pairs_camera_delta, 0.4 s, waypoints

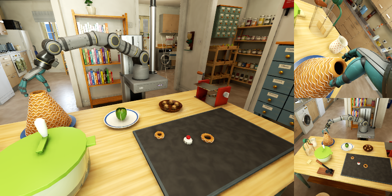R -505 -28 603, 1 91 42, -79 27 -55, 72, tips 13 -3 104, 18 81 106, 3 81 105. Base. Camera 433, -1 -91 -41

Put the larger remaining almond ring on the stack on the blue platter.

position x=+25 y=-24 z=-14 rotation rx=-0.2 ry=-0.6 rz=+0.1 grip=-11 thumb thumb_x=+0 thumb_y=+6 thumb_z=+1 index index_x=+0 index_y=-4 index_z=+1 middle middle_x=+0 middle_y=-3 middle_z=+0 | base forward=+0 left=-1 turn_left=+0.0
